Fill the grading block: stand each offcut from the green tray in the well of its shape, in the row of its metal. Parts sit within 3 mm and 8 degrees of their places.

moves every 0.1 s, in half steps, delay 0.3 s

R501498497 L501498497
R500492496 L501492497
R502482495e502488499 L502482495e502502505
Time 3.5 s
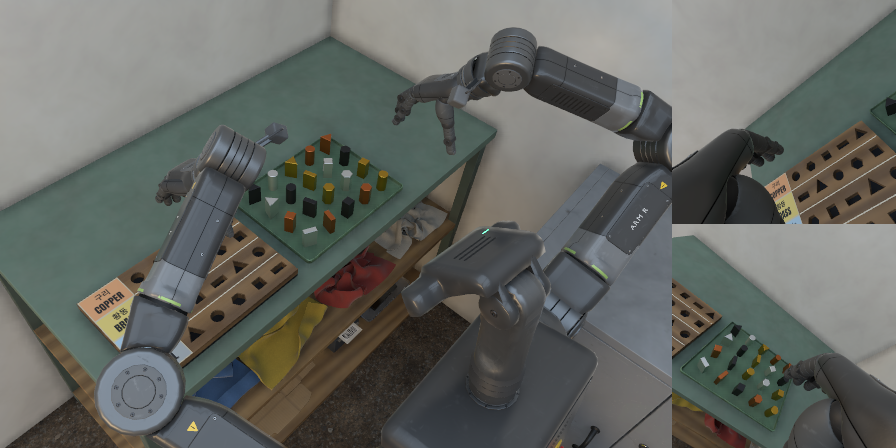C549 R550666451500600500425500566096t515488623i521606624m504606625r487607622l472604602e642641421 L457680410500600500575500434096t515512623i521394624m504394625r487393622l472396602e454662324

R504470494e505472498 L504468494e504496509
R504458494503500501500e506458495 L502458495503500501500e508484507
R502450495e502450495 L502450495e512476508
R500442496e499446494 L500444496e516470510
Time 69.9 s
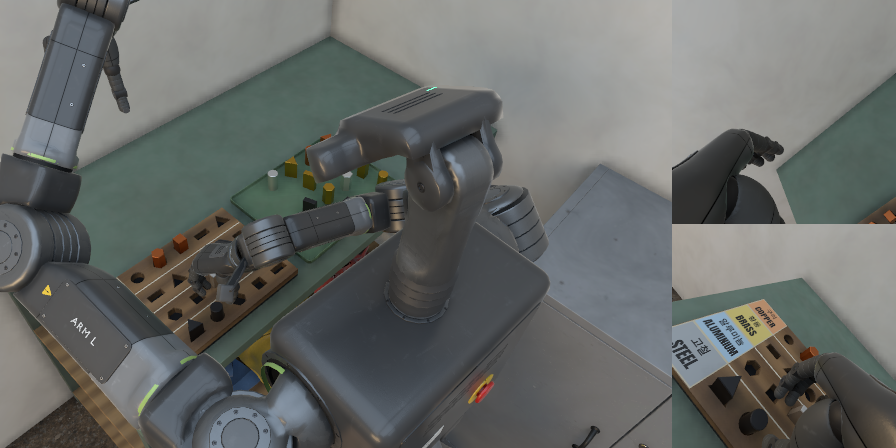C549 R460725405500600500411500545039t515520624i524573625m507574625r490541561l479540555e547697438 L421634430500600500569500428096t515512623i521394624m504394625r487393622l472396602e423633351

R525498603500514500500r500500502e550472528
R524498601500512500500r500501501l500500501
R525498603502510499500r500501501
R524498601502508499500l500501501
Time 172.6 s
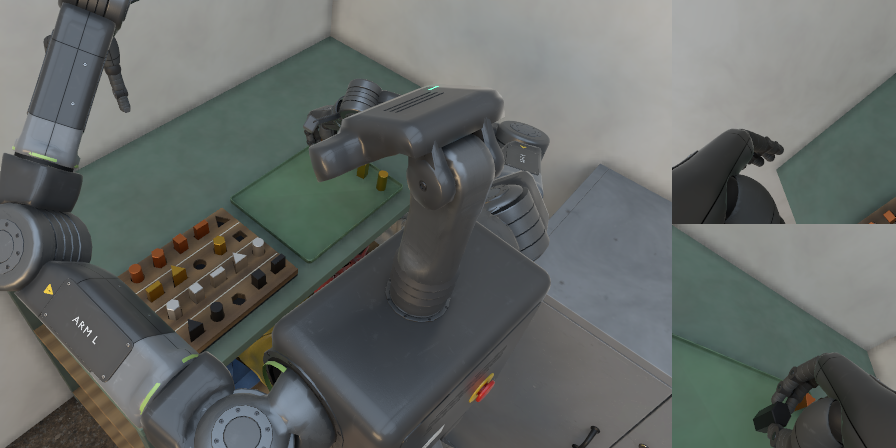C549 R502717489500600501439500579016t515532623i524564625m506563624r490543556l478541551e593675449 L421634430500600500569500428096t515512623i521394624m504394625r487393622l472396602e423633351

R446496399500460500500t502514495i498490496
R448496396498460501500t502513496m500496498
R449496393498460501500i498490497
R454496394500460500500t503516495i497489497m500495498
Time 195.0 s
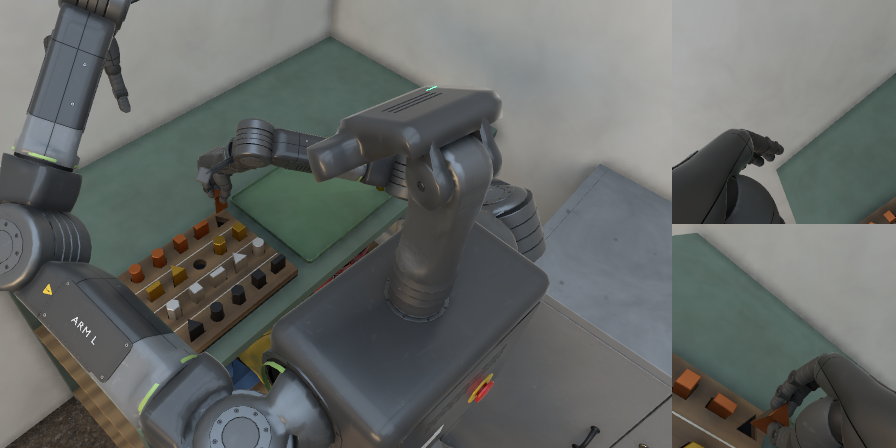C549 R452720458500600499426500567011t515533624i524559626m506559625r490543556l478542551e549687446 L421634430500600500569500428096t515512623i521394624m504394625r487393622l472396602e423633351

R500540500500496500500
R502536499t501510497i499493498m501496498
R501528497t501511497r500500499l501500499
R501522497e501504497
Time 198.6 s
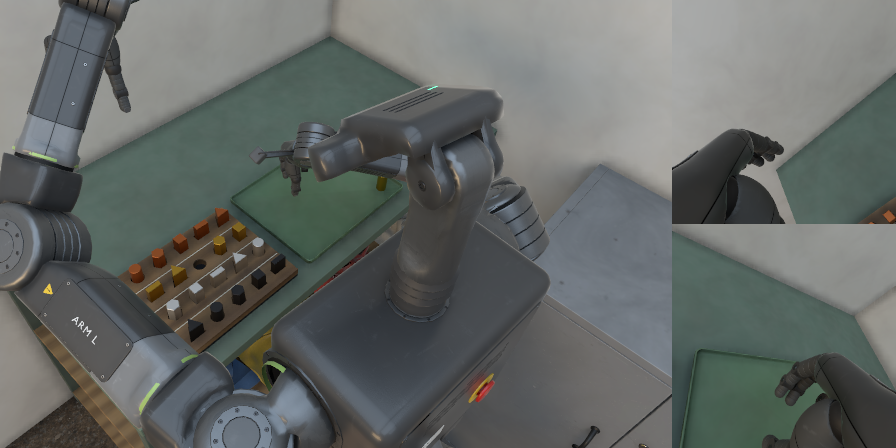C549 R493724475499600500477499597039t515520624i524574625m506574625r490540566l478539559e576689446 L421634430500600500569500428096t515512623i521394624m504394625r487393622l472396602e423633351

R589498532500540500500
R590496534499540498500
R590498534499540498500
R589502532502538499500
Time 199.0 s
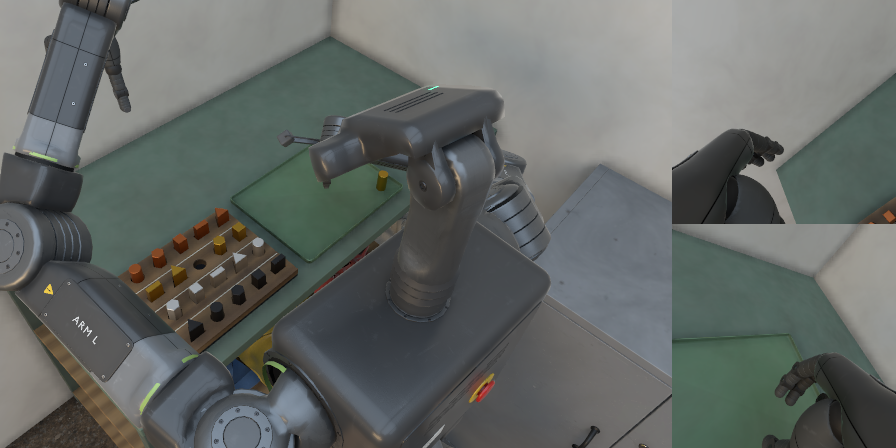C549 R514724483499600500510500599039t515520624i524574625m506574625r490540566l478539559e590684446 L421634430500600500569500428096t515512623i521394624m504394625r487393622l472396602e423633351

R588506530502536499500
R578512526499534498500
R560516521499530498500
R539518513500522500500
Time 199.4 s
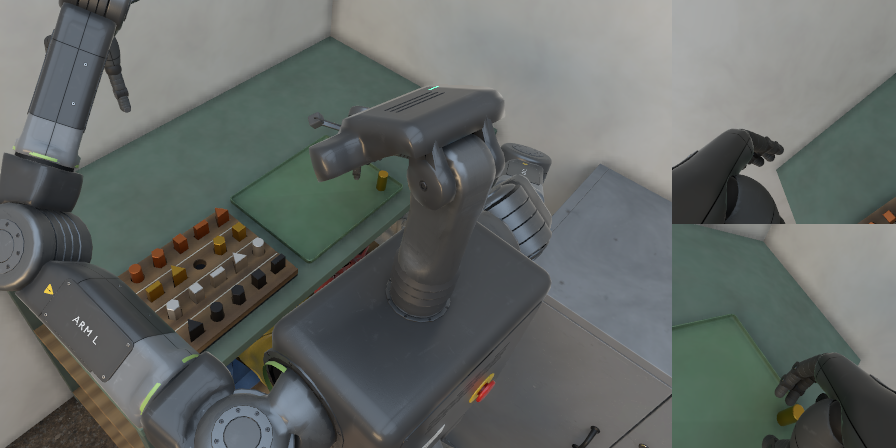C549 R531725490500600500535500594039t515520624i524574625m506574625r490540566l478539559e597682444 L421634430500600500569500428096t515512623i521394624m504394625r487393622l472396602e423633351

R522514505502514499500
R509506500
R501500497
hold
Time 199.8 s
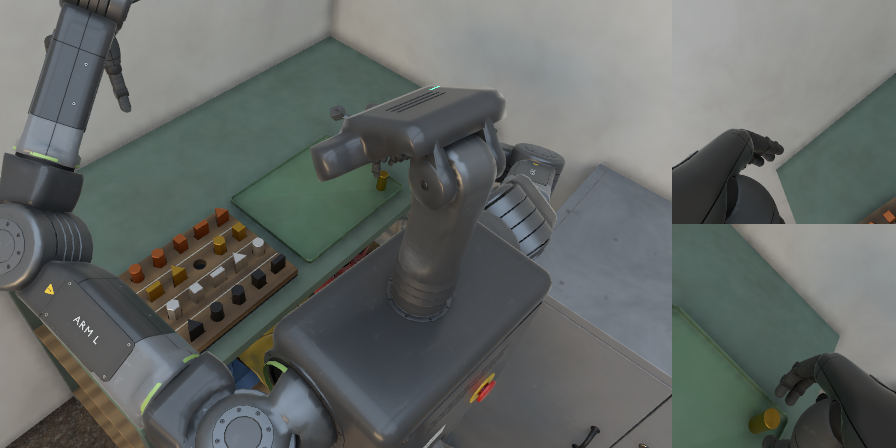C549 R542729495500600500553500585039t515520624i524574625m506574625r490540566l478539559e602680442 L421634430500600500569500428096t515512623i521394624m504394625r487393622l472396602e423633351

hold
R499512498t500505500i500495500m500495500
R499528498t500511500i500489500m500489500e499504498
R500530496t500511500i500489500m500489500
R500518496t500503500i499499500m500499500
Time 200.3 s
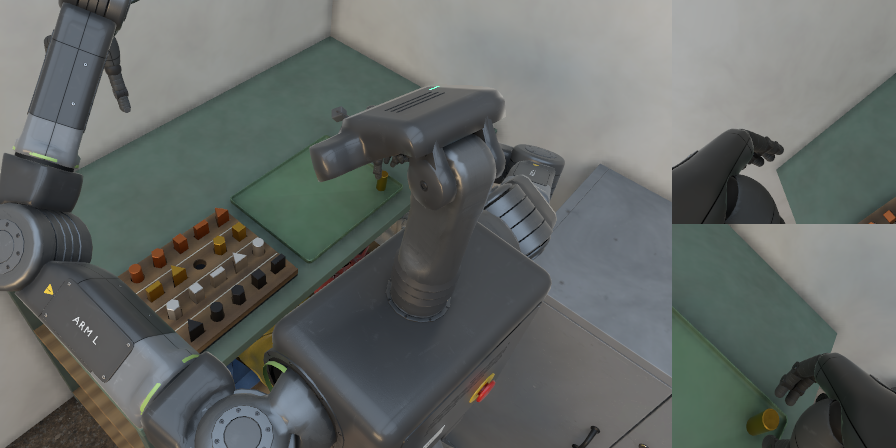C549 R543729495500600500553500585039t515520624i524574625m506574625r490540566l478539559e602680442 L421634430500600500569500428096t515512623i521394624m504394625r487393622l472396602e423633351

R498508496t501510497i499496499m500496498r500500498l501500498
Rt502518494i499492497m500492496r500500497
Rt501513496i499493498m500493497l501500497
Rt501513496i499493498m499493498r500500497
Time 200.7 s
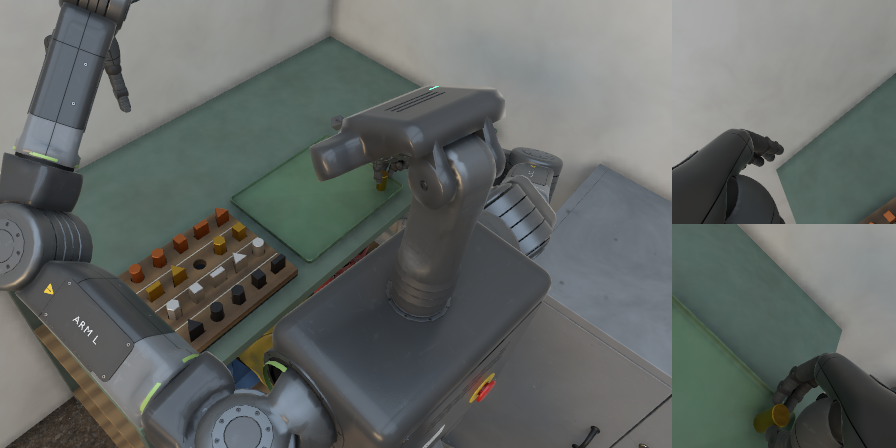C549 R543735495500600500553500585021t515529624i524566625m506565625r490540566l478539559e602681442 L421634430500600500569500428096t515512623i521394624m504394625r487393622l472396602e423633351

Rt501515495i499493498r500500497l501500498
R501496497i499492498m500492497l500500498
R501494497t501516495r500500497l500500498
R501488497i498491498m500492497l500500498
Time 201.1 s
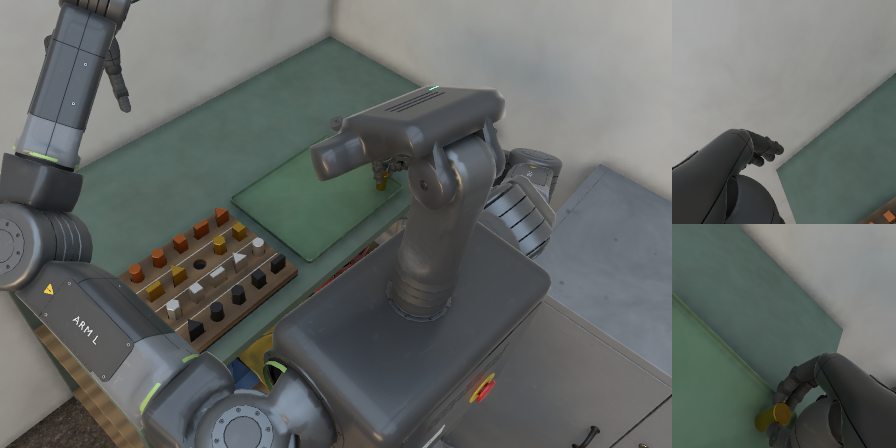C549 R542735495500600500553500585016t516532623i524564625m506563625r491540561l479539556e602682442 L421634430500600500569500428096t515512623i521394624m504394625r487393622l472396602e423633351

R499472498t501517495r499501497l500501498
R498454496500498500500t501517494i498490497l500501498
R493434494500488500500
R480422489500478500500r500501499l500501499
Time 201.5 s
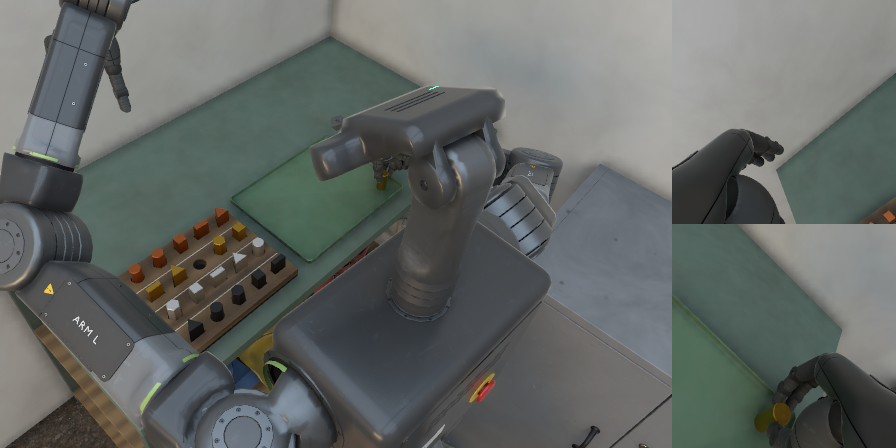C549 R543734495500600500553500585016t516532623i524564625m506563625r491540559l479539554e602681442 L421634430500600500569500428096t515512623i521394624m504394625r487393622l472396602e423633351

R450432477500468500500t501518494m500491497l500501499
R419456462500462500500t501519493i499489496m500490496r500501499
R400478453500460500500m500491496r500501499l500501499
R397490452500460500500t501518494i499490497r500502499
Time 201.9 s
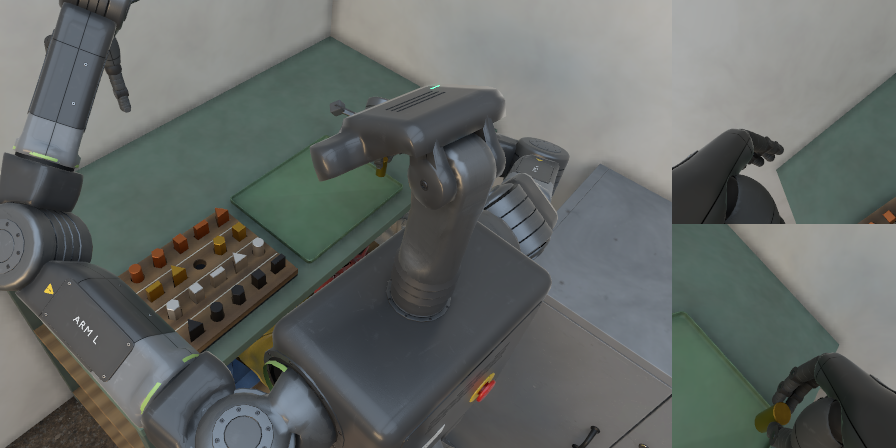C549 R540721494500600500544500590016t516533623i523564625m506563625r490541557l478541552e603677443 L421634430500600500569500428096t515512623i521394624m504394625r487393622l472396602e422633351

R396496450500460500500e444522512
R399496447500460500500
R400496444500462500500t501517494i498491497m500492497
R401496442499464503500t501516495
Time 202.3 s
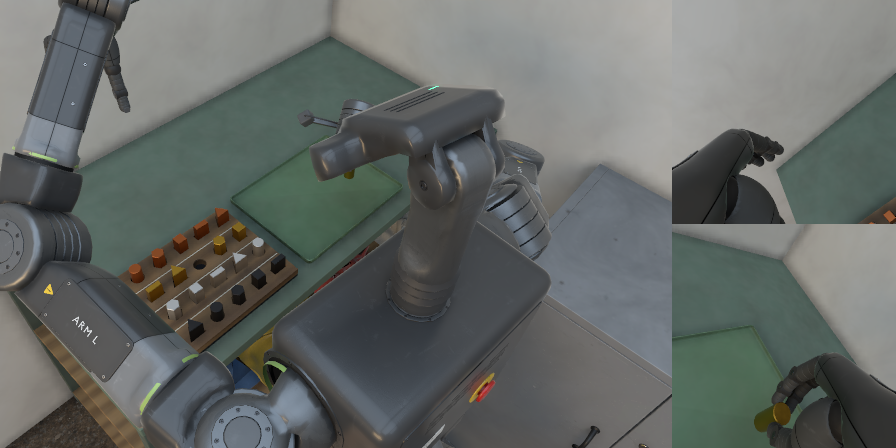C549 R519717484501600500516500599016t516533624i524564625m506563625r490543556l478542551e594681446 L421634430500600500569500428096t515512623i521394624m504394625r487393622l472396602e422633351

R402498439501468502500
R403498436500472500500
R407496435500476500500t501516495m500493497e420514499
R410496431500478500500e421510494
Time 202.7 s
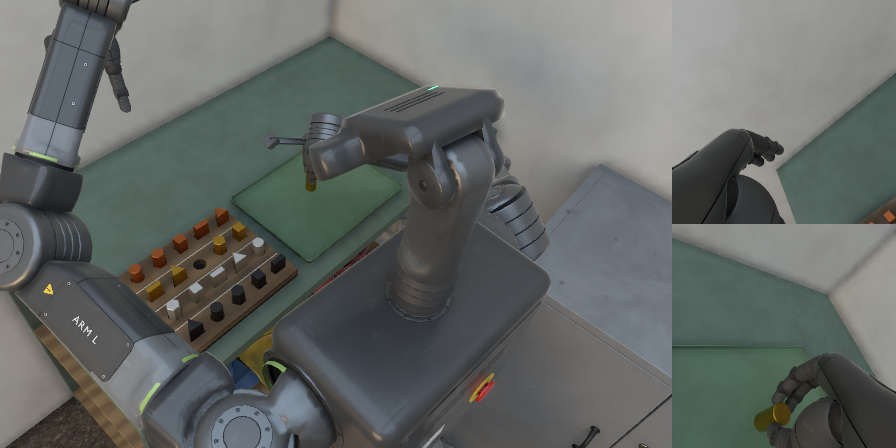C549 R498717473500600500489500599016t515532624i524564625m506563625r490543556l478542551e580686447 L421634430500600500569500428096t515512623i521394624m504394625r487393622l472396602e423633351

R411496429501480502500e418512489
R412496428501482502500e417512483
R413496425498484501500e415510477
R417496423500488500500e416504474
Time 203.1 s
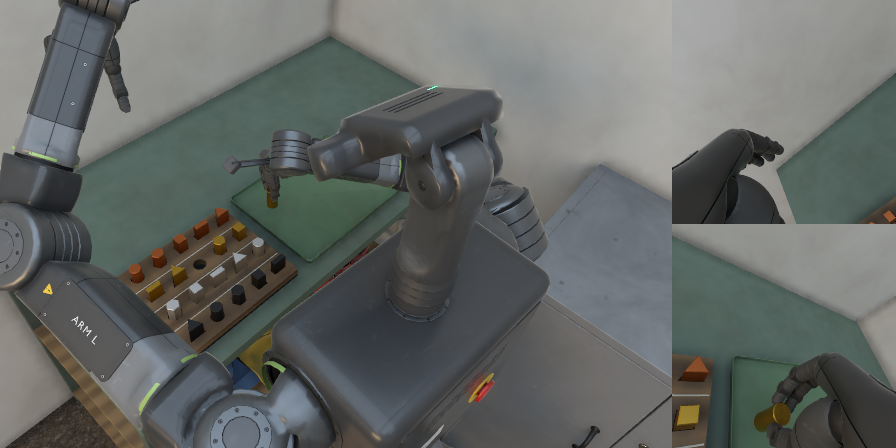C549 R478717459501600500471500596016t515532624i524563625m506563625r490543556l478542551e563690446 L421634430500600500569500428096t515512623i521394624m504394625r487393622l472396602e423633351

R416498422500488500500
R421500422501488502500
R433502434501490502500
R451506450501492502500
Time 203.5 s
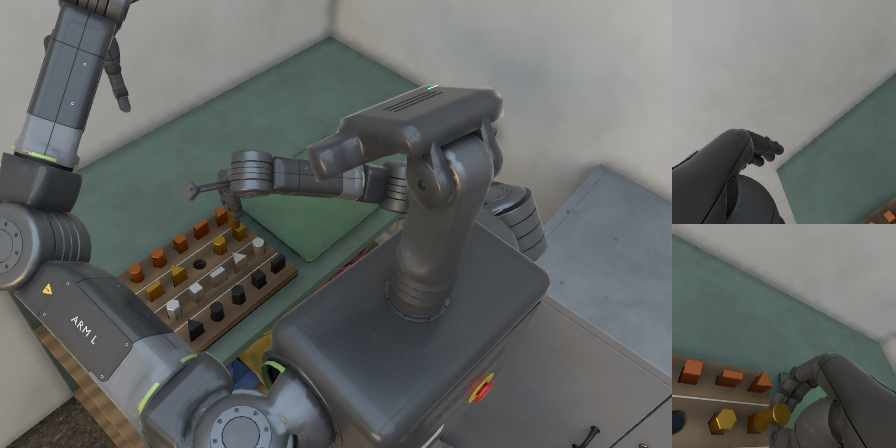C549 R458718441501600500460500592016t515532624i524563625m506563625r490543556l478542551e541692440 L421634430500600500569500428096t515512623i521394624m504394625r487393622l472396602e423633351

R469506466498494501500
R481506478498496501500
R493502490
hold
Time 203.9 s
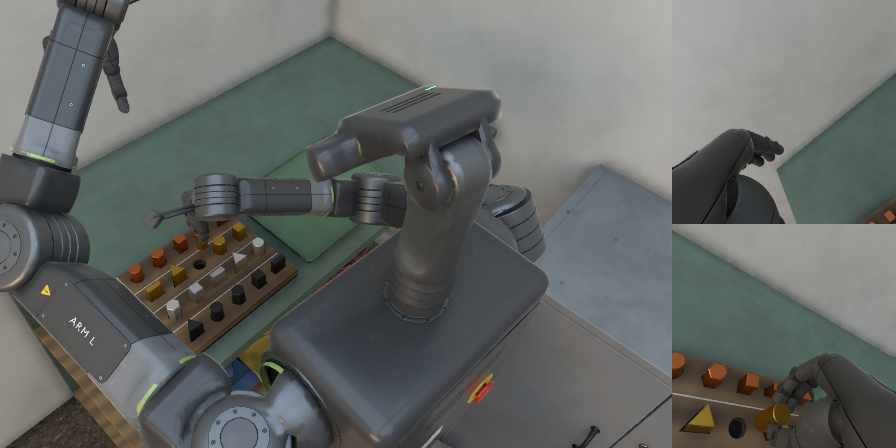C549 R446719429500600500454500589016t515532624i524563625m506563625r490543556l478542551e530693433 L421634430500600500569500428096t515512623i521394624m504394625r487393622l472396602e423633351

hold
hold
hold
R503498501
hold
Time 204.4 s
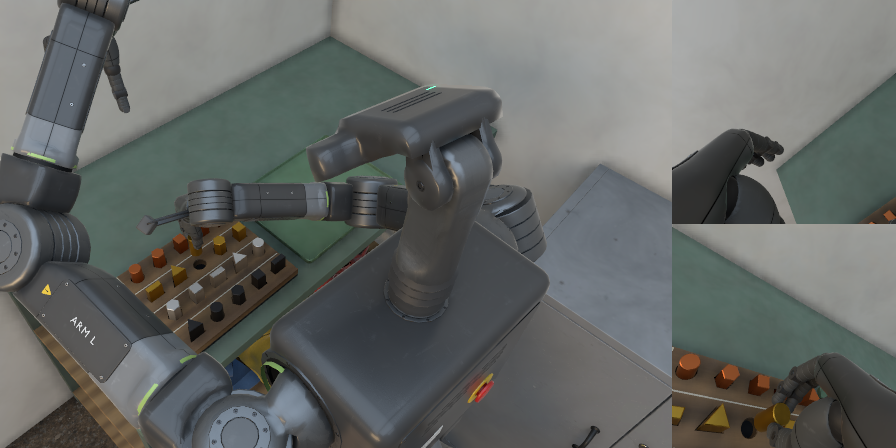C549 R445720428500600500454500589016t515532624i524563625m506563625r490543556l478542551e529693432 L421634430500600500569500428096t515512623i521394624m504394625r487393622l472396602e423633351

hold
Rt502515495i498492498
hold
R504500498
R504516498
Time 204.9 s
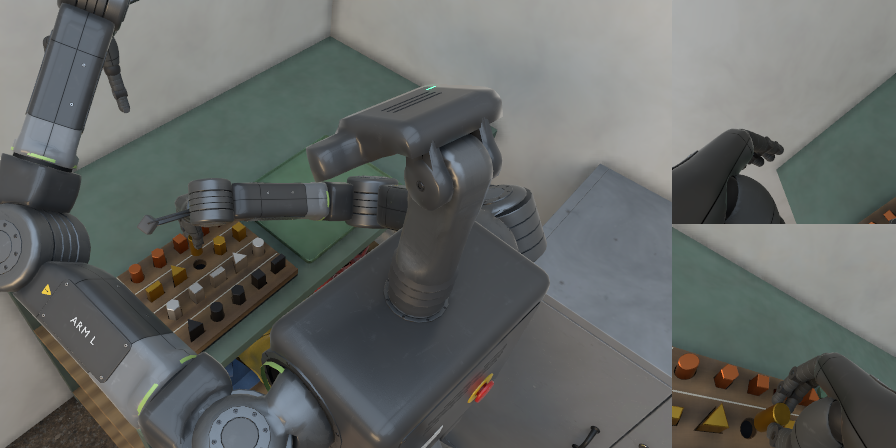C549 R445720428500600500454500589016t515532624i524563625m506563625r490543556l478542551e529693432 L421634430500600500569500428096t515512623i521394624m504394625r487393622l472396602e423633351

R504534498e509508500
R504540498t501515495
R504534498
R504528498
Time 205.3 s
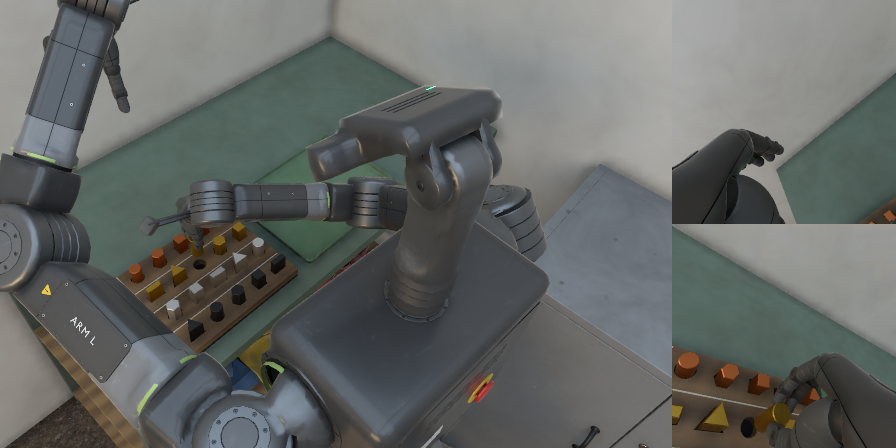C549 R445721428500600500454500589016t516532624i523564625m506563625r490543556l478542551e530694432 L421634430500600500569500428096t515512623i521394624m504394625r487393622l472396602e423633351

R502524499
R502518499
R501514497
R501510497
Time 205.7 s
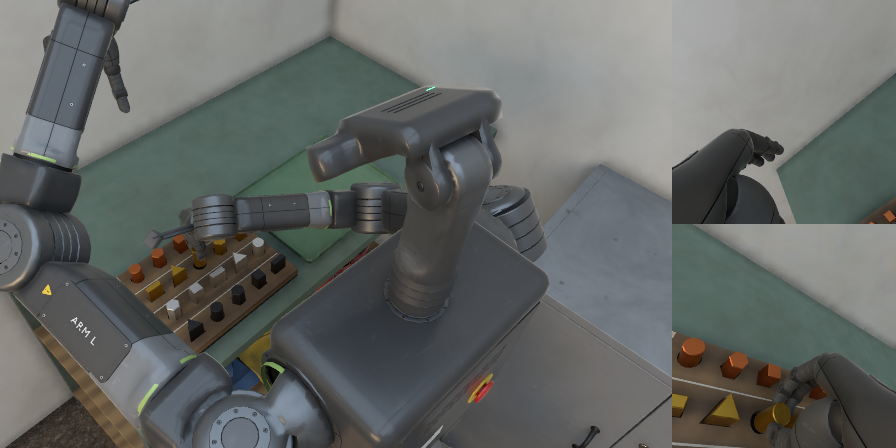C549 R446730428500600500454500589016t516532624i523564625m506563625r490543556l478542551e532696432 L421634430500600500569500428096t515512623i521394624m504394625r487393622l472396602e423633351

R502504499
R502500499
hold
hold
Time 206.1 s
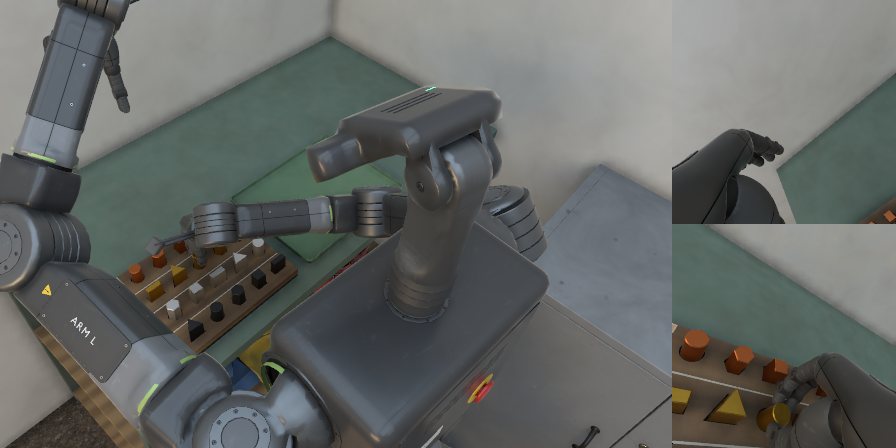C549 R446734428500600500454500589016t516532624i523564625m506563625r490543556l478542551e532698431 L421634430500600500569500428096t515512623i521394624m504394625r487393622l472396602e423633351

hold
R502498499t500507498i499496499m500497499
R502500499t501500500i500499500m500499500
R502498499t500499500i500501500m500501500
R502496499t500499500i500502500m500502500
R502494499t500499500i500503500m500503500
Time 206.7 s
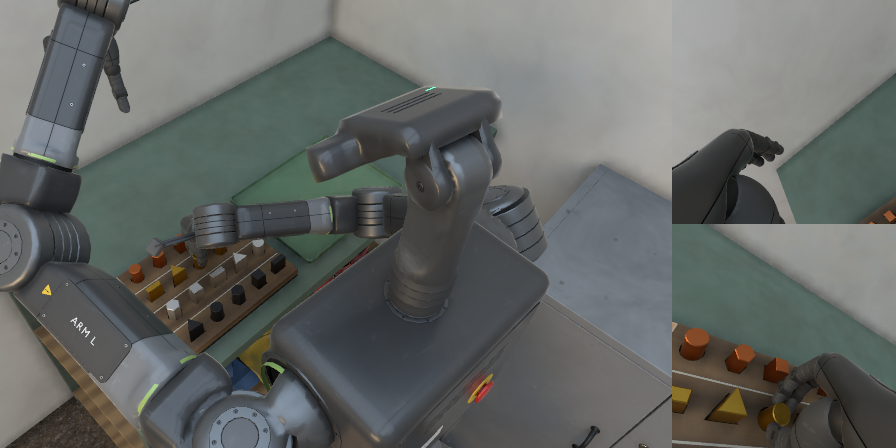C549 R446734428500600500454500589017t516532624i523564625m506563625r490543556l478542551e532698431 L421634430500600500569500428096t515512623i521394624m504394625r487393622l472396602e423633351

R502490499t500498500i500503500m500503500
R502478499t499491500i500508500m500508500r500498504l500498503
R502462499t499486500i500512500m500513500l500499503
R504442500502494499500t499487500i500511500m500512500r500498507l501498506
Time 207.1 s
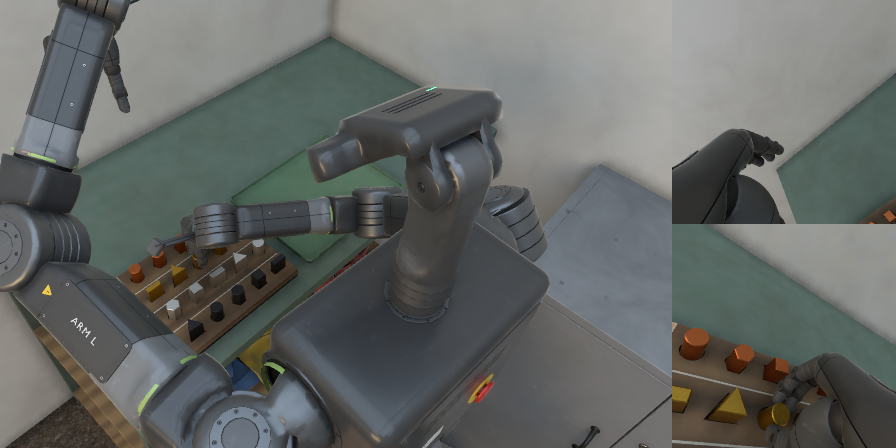C549 R446734428500600500454500589021t516529624i523566625m506565625r490543556l478542551e532698431 L421634430500600500569500428096t515512623i521394624m504394625r487393622l472396602e423633351

R512424501502490499500r500500504l501500503e498470525
R530414508500488500500r500500504l500500503e517468536
R550416514498484501500l500500502e534470542
R570430523500484500500r500500502
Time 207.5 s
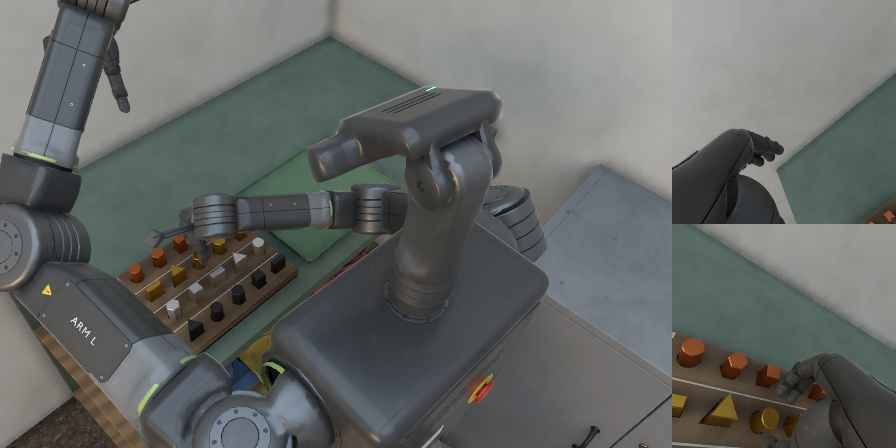C549 R446727428500600500452500588046t515517624i524578626m506577625r490541560l478540554e531695432 L421634430500600500569500428096t515512623i521394624m504394625r487393622l472396602e423633351

R580438527500484500500r500500502
R588450528499484498500l500500501
R590458529499484498500r500499501
R591460531500484500500
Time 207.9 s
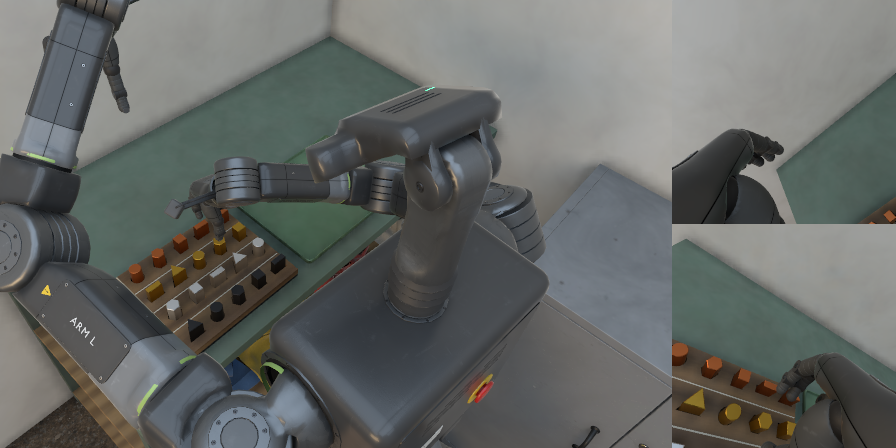C549 R458708433500600500442499582052t515514624i524580626m506580625r490541565l478540558e542689443 L421634430500600500569500428096t515512623i521394624m504394625r487393622l472396602e423633351

R588462528500484500500l501499501e597472526
R577468524499484498500
R562472520499484498500
R541480512500486500500
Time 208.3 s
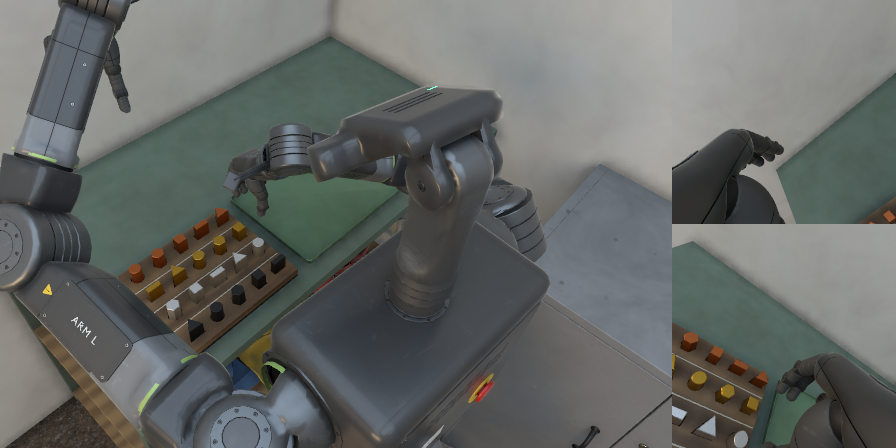C549 R476699440499600500433499574052t515513624i524580626m506580625r490540566l478540559e562684449 L421634430500600500569500428096t515512623i521394624m504394625r487393622l472396602e423633351

R525488506500490500500
R512494501
R504496498
hold
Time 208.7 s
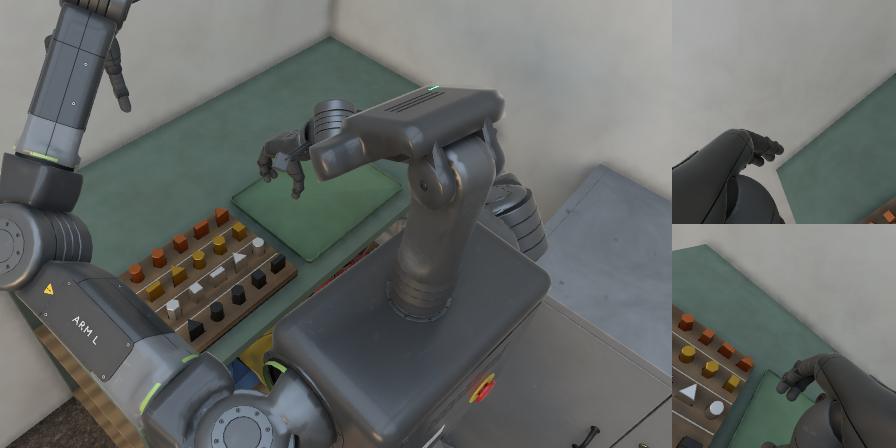C549 R488695444500600500426500567052t515513624i524580626m506580625r490540566l479539560e573681451 L421634430500600500569500428096t515512623i521394624m504394625r487393622l472396602e423633351

hold
hold
hold
R498498496
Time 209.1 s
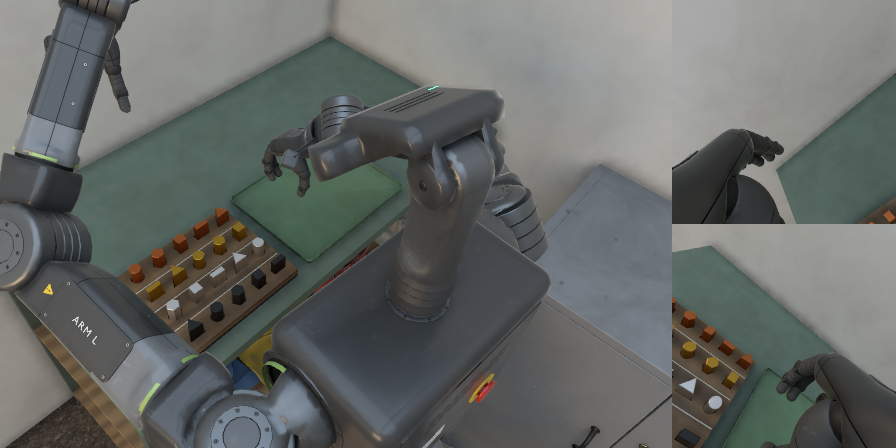C549 R489694444500600500424500565052t515513624i524580626m506580625r490540566l479539560e576680451 L421634430500600500569500428096t515512623i521394624m504394625r487393622l472396602e423633351

hold
R498498496
hold
hold
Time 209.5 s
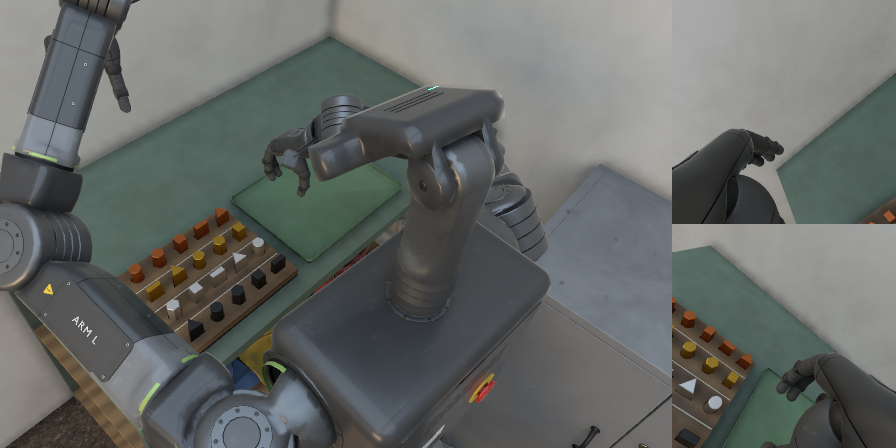C549 R489694444500600500424500565052t515513624i524580626m506580625r490540566l479539560e575680451 L421634430500600500569500428096t515512623i521394624m504394625r487393622l472396602e423633351

hold
hold
hold
hold
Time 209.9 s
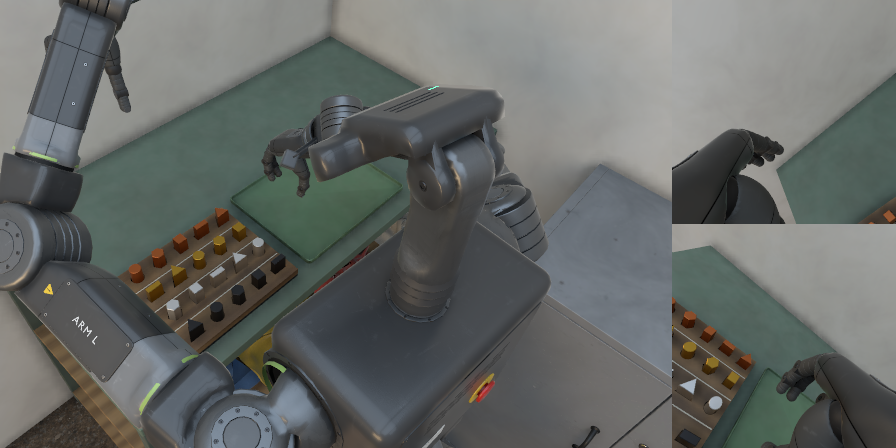C549 R489694444500600500424500565052t515513624i524580626m506580625r490540566l479539560e575680451 L421634430500600500569500428096t515512623i521394624m504394625r487393622l472396602e423633351

done
